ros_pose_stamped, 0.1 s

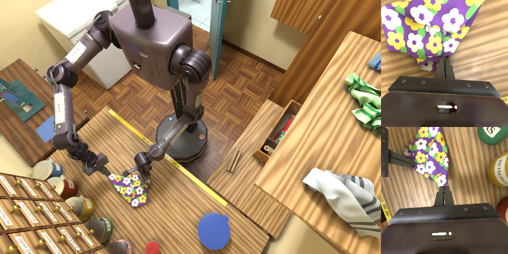R 596 -4 938, 12 39 -91, 95 -31 -1, 2. L 506 135 856, 28 -12 -95, -51 -86 -4, 2. Base. Camera 481 486 1879, -33 -25 -91, -54 84 -4
right_pose: {position: {x: 0.5962, y: -0.0040, z: 0.9375}, orientation: {x: -0.793, y: -0.572, z: -0.167, w: 0.127}}
right_gripper: {position: 0.0020}
left_pose: {position: {x: 0.5057, y: 0.1355, z: 0.8557}, orientation: {x: 0.953, y: -0.262, z: 0.152, w: 0.019}}
left_gripper: {position: 0.0020}
base: {forward: 0.0000, left: 0.0000, turn_left: 0.000}

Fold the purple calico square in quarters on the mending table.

right_gripper: {position: 0.0047}
left_pose: {position: {x: 0.5040, y: 0.1363, z: 0.8509}, orientation: {x: 0.953, y: -0.263, z: 0.147, w: 0.018}}
left_gripper: {position: 0.0000}
base: {forward: -0.0001, left: 0.0002, turn_left: 0.000}
